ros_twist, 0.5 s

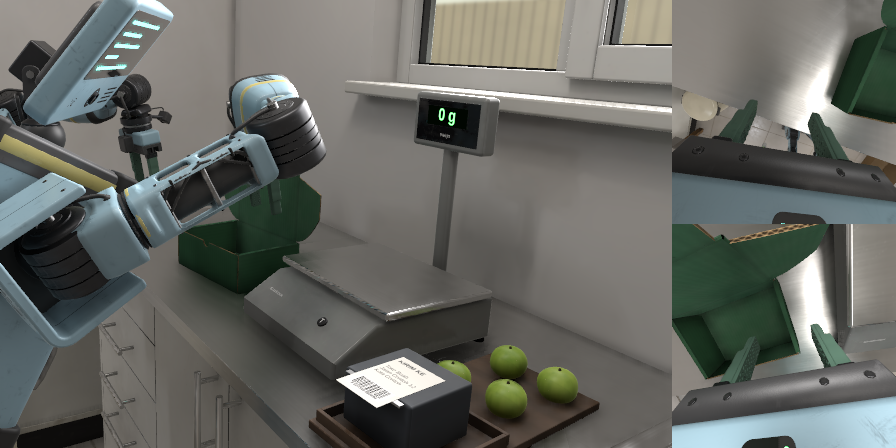R 524 -73 179, 19 -1 -98, -11 -99 -1, 69. L 454 293 171, 17 0 -99, 0 -100 0, 69. Base. Camera -229 -1063 464, 67 70 -25, 73 -68 5

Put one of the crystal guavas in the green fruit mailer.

right_twist: {linear: {x: -0.040, y: -0.224, z: 0.018}, angular: {x: -0.01, y: 0.06, z: -0.09}}
right_gripper: {position: 0.069}
left_twist: {linear: {x: 0.000, y: 0.000, z: 0.000}, angular: {x: 0.00, y: 0.00, z: 0.00}}
left_gripper: {position: 0.069}
cmd_vel: {linear: {x: 0.000, y: 0.000}, angular: {z: 0.000}}
